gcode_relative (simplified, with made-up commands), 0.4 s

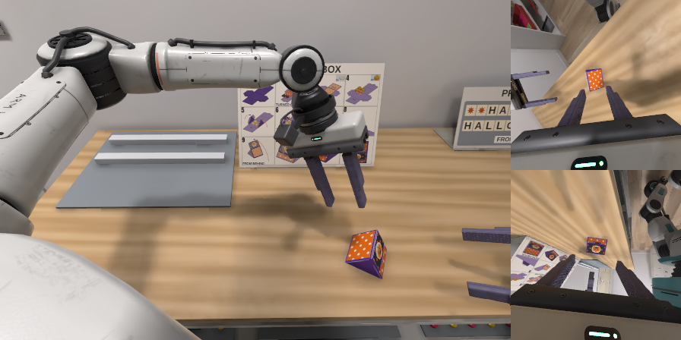R 494 -176 117, -3 85 -53, -100 -4 0, 100. L 485 48 146, 2 -48 -88, -3 88 -48, 50. Base. Head 31 43. Camera 141 43 501, 63 38 -68, 52 -86 0

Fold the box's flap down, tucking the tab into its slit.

M2
